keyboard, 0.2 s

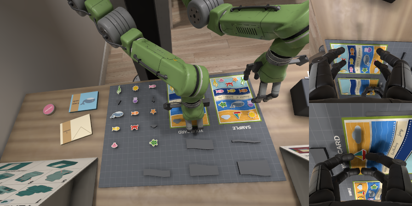R 59 599 242, 9 100 1, -3 0 100, 23, tips 18 -21 131, 18 18 131, -18 8 127, -18 -9 127. L 278 535 317, 0 100 0, 3 0 -100, 76, tips 18 46 147, 18 -46 147, -18 -46 147, -18 46 147. Base. Camera 1415, -13 88 47, 99 15 0

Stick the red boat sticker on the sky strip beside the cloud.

R> f8 x15
